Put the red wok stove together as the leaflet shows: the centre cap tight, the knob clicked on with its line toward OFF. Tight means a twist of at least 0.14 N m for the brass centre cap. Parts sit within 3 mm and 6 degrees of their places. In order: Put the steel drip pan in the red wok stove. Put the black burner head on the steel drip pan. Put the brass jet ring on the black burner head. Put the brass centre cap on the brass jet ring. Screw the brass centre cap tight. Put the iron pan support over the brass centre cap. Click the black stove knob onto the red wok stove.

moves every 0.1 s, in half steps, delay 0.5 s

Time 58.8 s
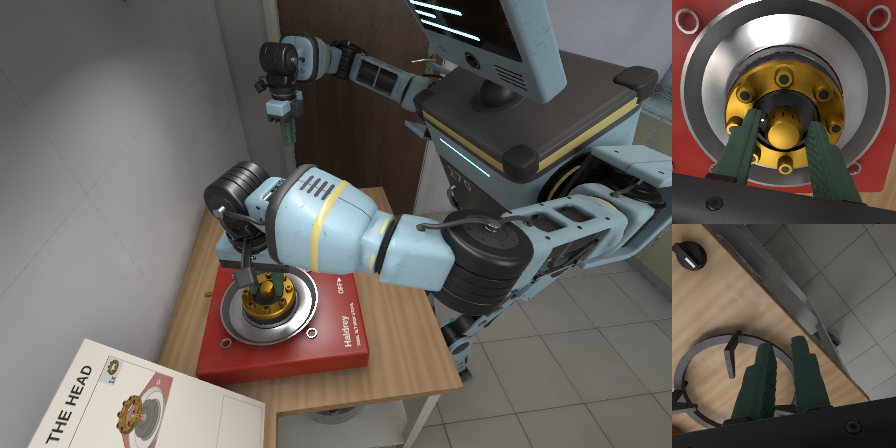C542 R464601451500600500538500592014e503564514 L466615334500600500400500509036e538569310

hold
L500500500500500500493
hold
hold
L500500500500526500500
L500500500500570500500
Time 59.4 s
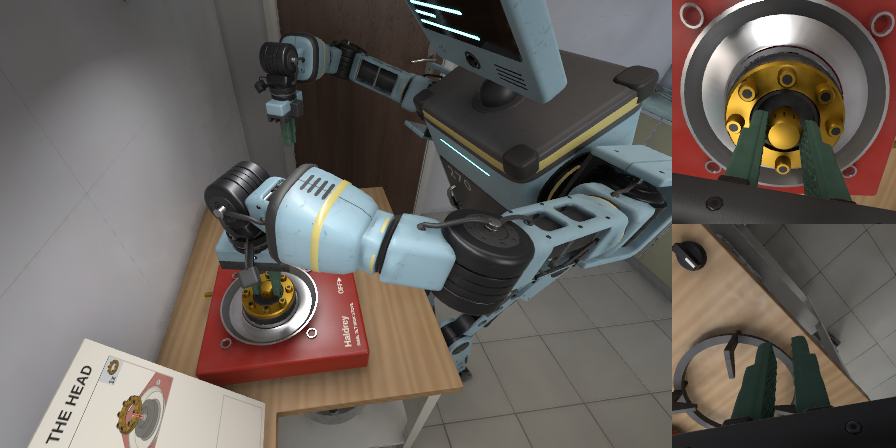C542 R464601451500600500538500592014e503564514 L466615334500600500400500507026e538568309

L500500500500600500500e498500501
L500500500500610500500
L500500500500614500500
L500500500500614500500
L500500500500612500500e500502500
L500500500502612501500
L500500500502612501500e501496498
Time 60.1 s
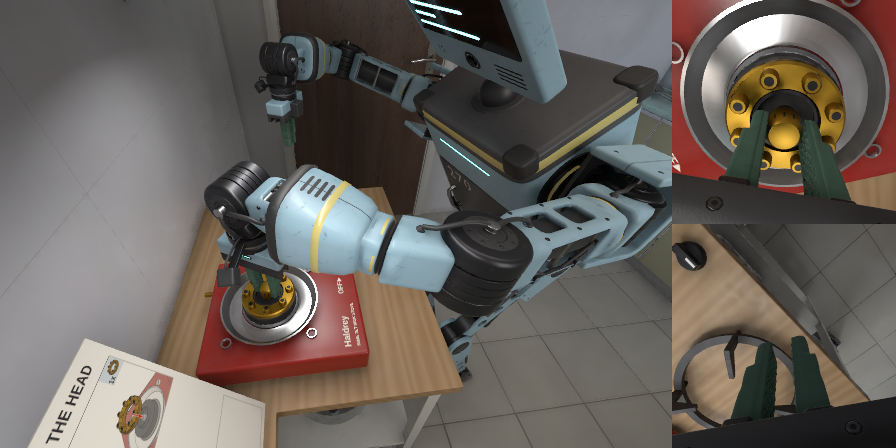C542 R464601451500600500538500592014e503564514 L466615334500600500412500548026e538569310

L500500500502612501500
L499500502502612501500
L499500502502614501500
L499500502502612501500e500502500
L499500502502612501500
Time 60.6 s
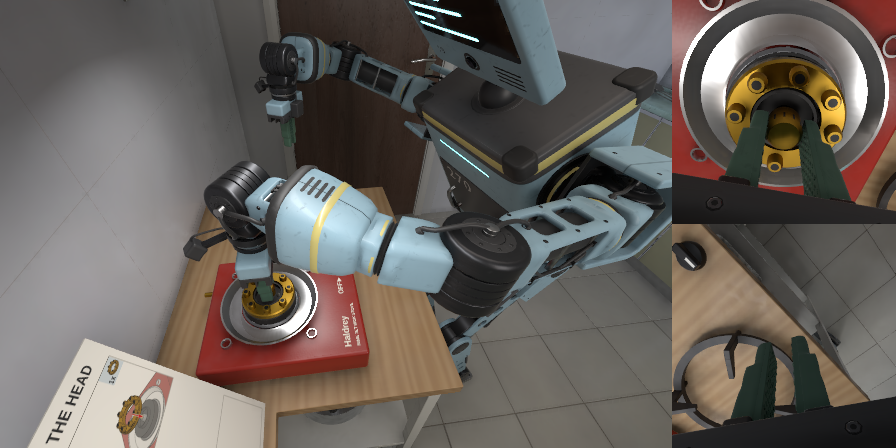C542 R464602451500600500538500592014e503565514 L466615334501600500498500600026e538570310

L499500502502614501500
L499500502502614501500e500502500
L499500502502600501500
L499500502502578501500
L499500502500564500500
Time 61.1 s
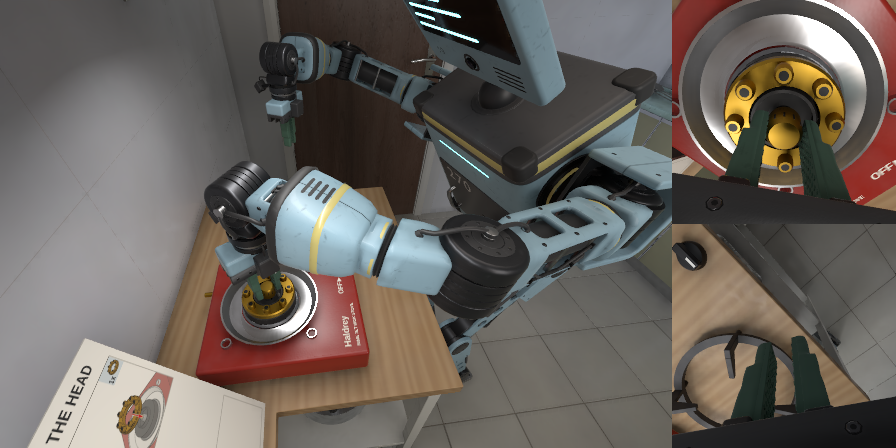C542 R464601451500600500538500592014e503565514 L466615334500600500585500553026e538571310

L499500502500560500500
L500500500500552500500
L500500500500536500500
L500500500500524500500
L500500500500520500490
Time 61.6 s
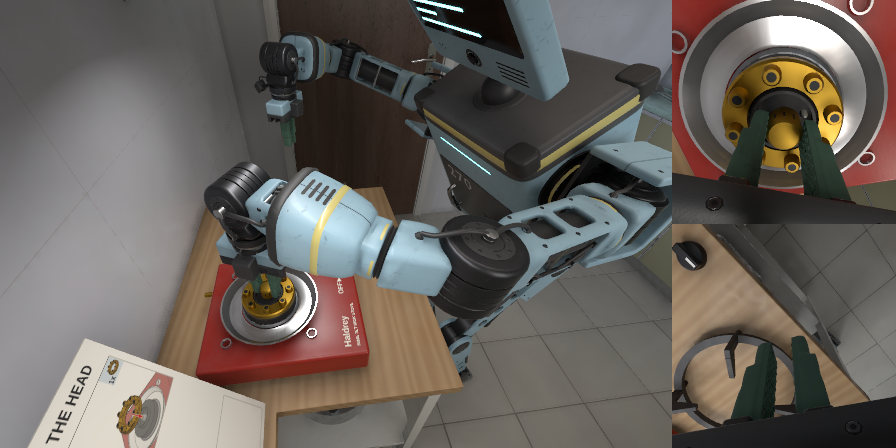C542 R464601451500600500538500592014e504564515 L466615334500600500593500464026e538571310

L500500500500520500500
L500500500500520500500e500492500
L500500500500514500500
hold
L498500499500502500504
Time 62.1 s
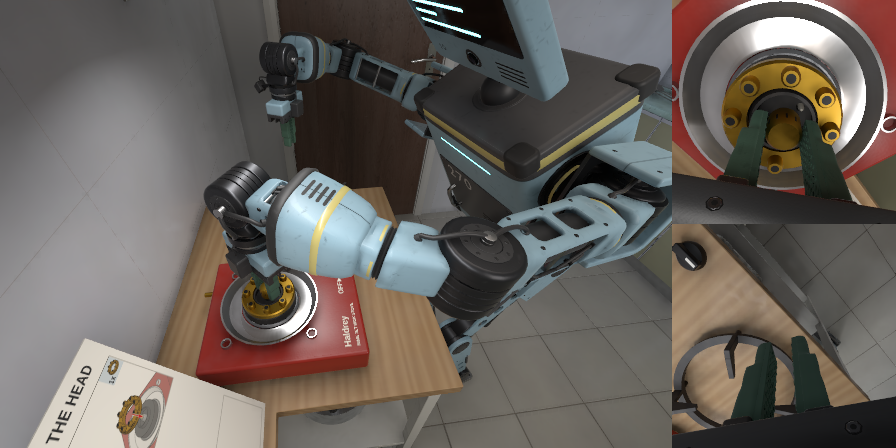C542 R464601451500600500538500592014e504564515 L466615334501600500573500432027e537572310

hold
hold
hold
hold
L500500500499524502500
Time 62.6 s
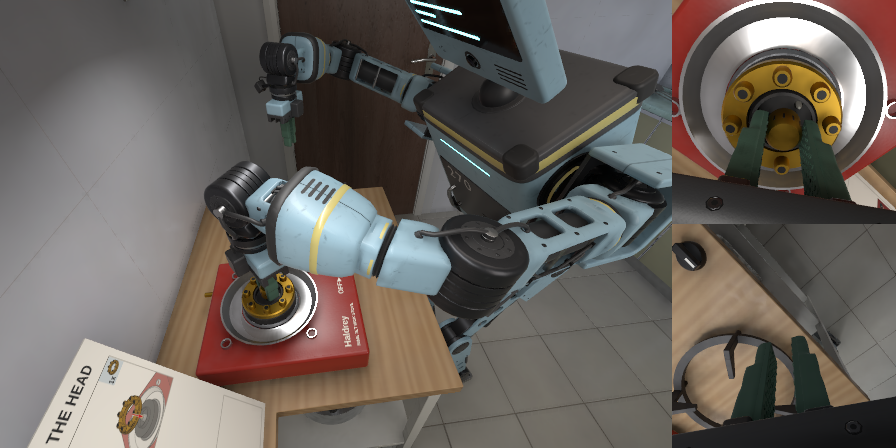C542 R464601451500600500538500592014e504564515 L466615334501600500563500422026e538571310

L500500500499546502500
L500500500502556501500
L500500500502556501500
L500500500500536500500
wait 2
L500500500500502500511
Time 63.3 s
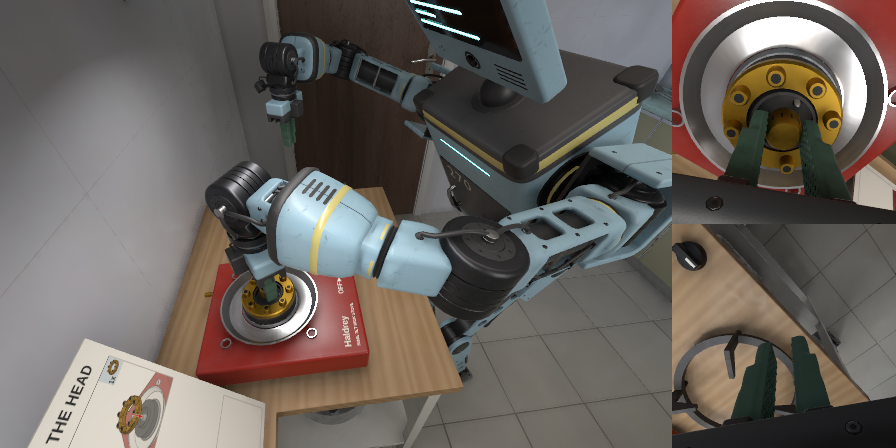C542 R464601451500600500538500592014e503564514 L466615334500600500550500413027e538571309

hold
hold
hold
L499496502
L506476510500498500500
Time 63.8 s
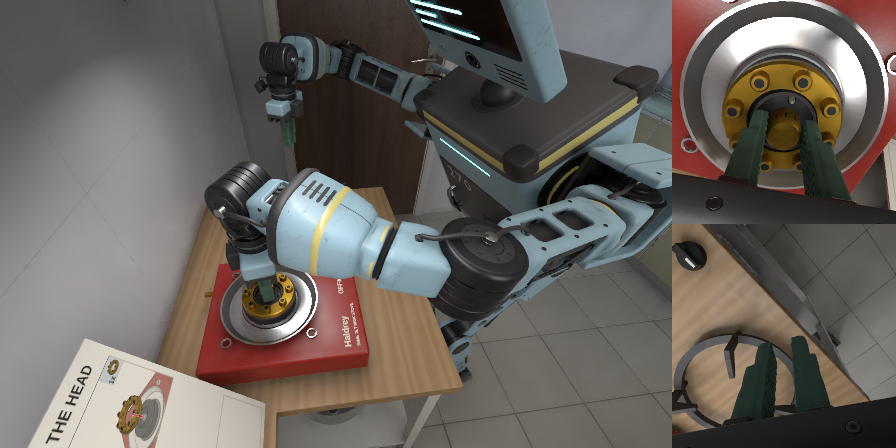C542 R464601451500600500538500592014e503564514 L466615334500600500527500404027e538572309

L514454523500496500500
L532456550500490500500e505474495
L547472578500484500500e505478497
L556488590500480500500e500488500
L555496592501474498500e498496506
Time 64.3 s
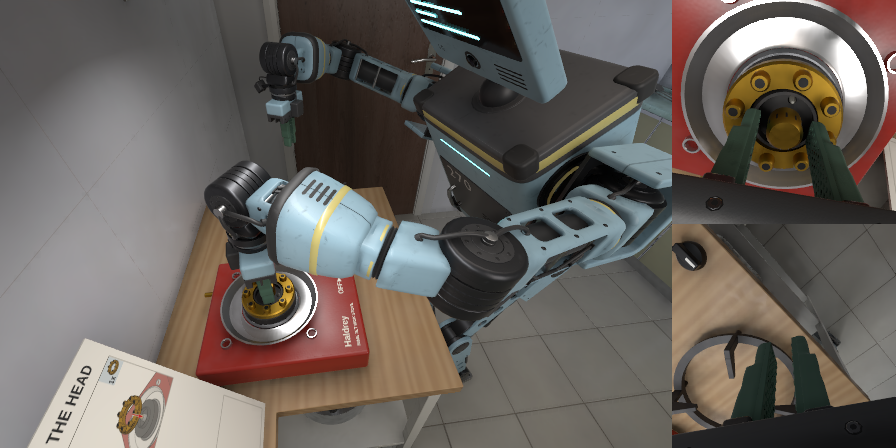C542 R464601451500600500538500592014e503564514 L466614334500600500526500403038e538572309

L557498593502470499500e495494511
L557504593502466499500e494494515
L557508593500464500500
L556510595500464500500
L557514593501466498500
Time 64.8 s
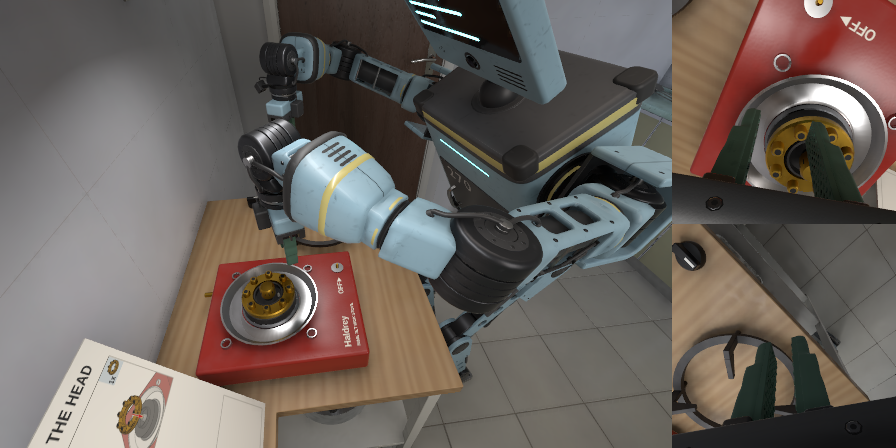C542 R464602451500600500538500592014e503565514 L476607351500600500538500408038e539567309

L555518592501470498500
L552522587501476498500e483500545
L550528581500482500500e486500542
L539532561502488501500e488504534
L526532541502492499500e492510521
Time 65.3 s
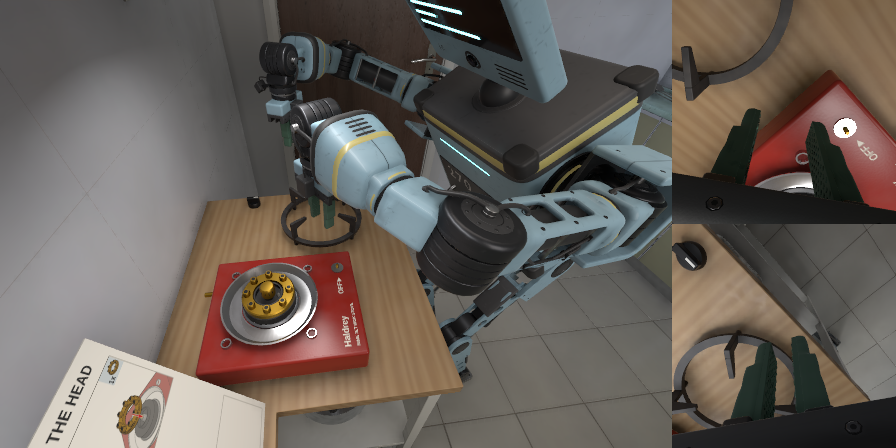C542 R464601451500600500538500592014e504564514 L491608376499600500565500424038e537566314

L511520520e495510511
Le496510505
L500500500500500500500
hold
L498500499500500500540
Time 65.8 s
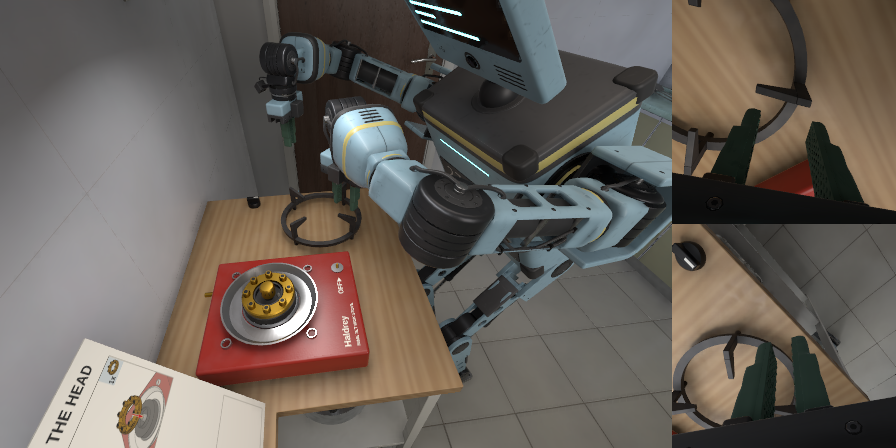C542 R464601451500600500538500592014e503565514 L503615396500600500578500437038e532566325

L498500499500500500540
L500500500500500500538
hold
hold
hold
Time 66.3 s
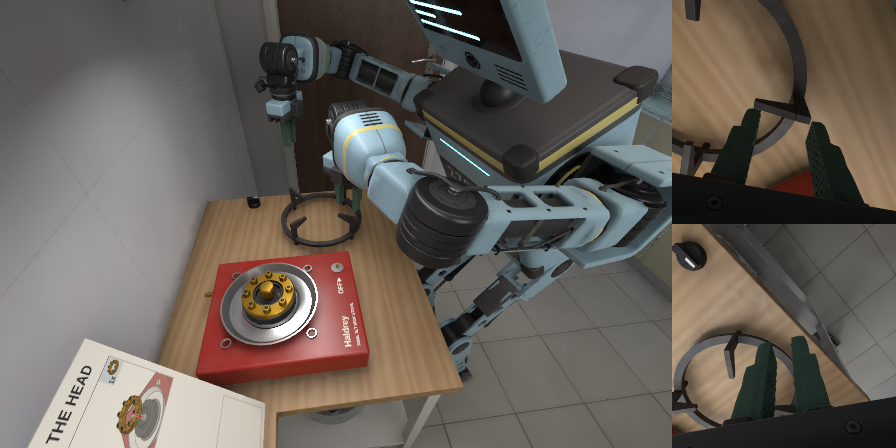C542 R464601451500600500538500592014e503564514 L504617398500600500579500438038e532568326

L498504499
L497524497
L495544496499498502500
L496552499
L498550499
L500542500
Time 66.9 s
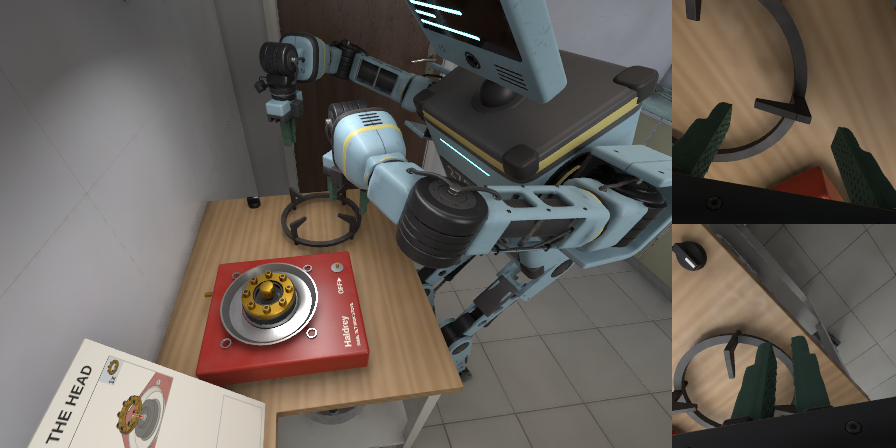C542 R464601451500600500538500592014e503564514 L504617398500600500579500438080e532568326

L500532500e500508500
L500516500e499498502
Le500498500
hold
L498498499500500500500
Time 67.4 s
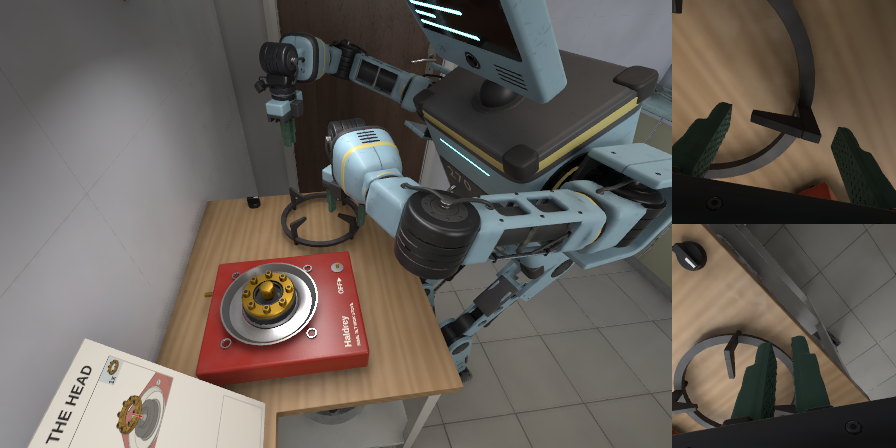C542 R464601451500600500538500592014e503564514 L503628397499600500579501439080e531574326

hold
L500500500500500500460
L500498500500500500460
L500500500500500500460
L500500500500500500460
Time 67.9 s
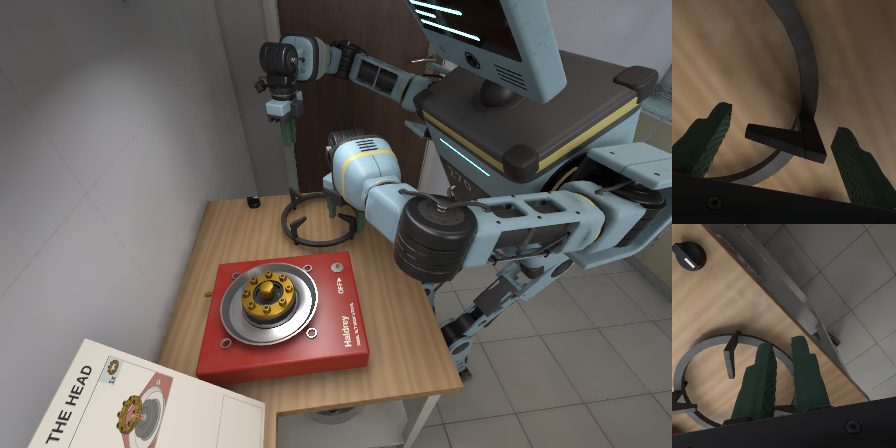C542 R464601451500600500538500592014e504564515 L503632398499600500579501439080e531575326

L500500500500500500490
L500500500498500499490
L500496500500500500490
L500476500501498502500
L498450499505492505500
